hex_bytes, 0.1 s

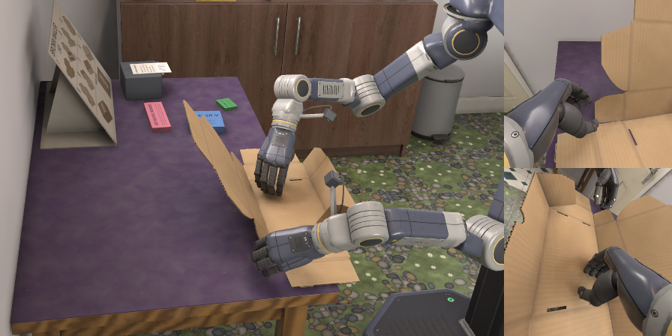R 123 859 1366, 0 100 0, -27 0 -96, 30, tips 15 23 123, 20 67 124, 4 68 124, -13 71 122, -28 73 110. L 99 833 1081, -21 76 61, 95 0 32, 36, tips 15 -21 124, 21 -72 126, 4 -72 125, -13 -73 122, -28 -75 109. Base. Camera 876, 3 51 86, 100 -7 0

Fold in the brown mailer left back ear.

800800800800800800DA280080080080080080080080080080080080080080080087384084C7D480482D9FE800800800800800800800800800800800800800800800800800800
